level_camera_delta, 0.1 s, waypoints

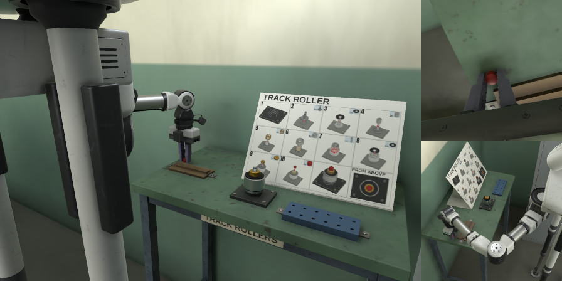R -96 371 1007, 0 100 1, 81 0 -59, 18. Base. Camera 387, 0 29 96, 100 0 0

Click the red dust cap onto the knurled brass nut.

R500456500500500500490 B500500500
